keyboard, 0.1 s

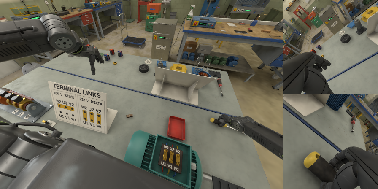R 569 664 285, -2 100 -5, 45 5 89, 27, tips 13 19 104, 18 59 105, 3 58 105, -11 56 103, -23 55 92. L -220 275 412, 0 100 0, -12 0 -99, 81, tips 13 10 103, 18 -89 104, 3 -90 105, -11 -90 102, -24 -88 86. Base. Camera 679, 0 77 64, 100 0 0

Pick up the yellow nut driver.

R> x15
